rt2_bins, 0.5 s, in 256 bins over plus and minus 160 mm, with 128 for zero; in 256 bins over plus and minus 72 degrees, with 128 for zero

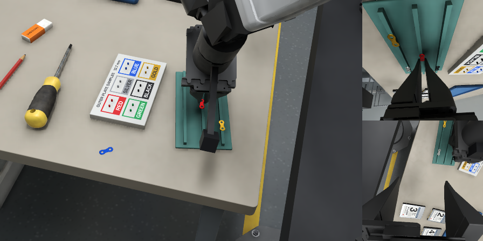R 242 -101 197, 9 21 -97, 93 33 16, 75. L 328 15 25, 18 -47 -87, 95 32 3, 7. Camera 255 495 548, 14 -62 -77, -95 -29 6

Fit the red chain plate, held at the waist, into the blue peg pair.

0 128 128 128 128 128 128 0 129 128 128 128 128 128 217
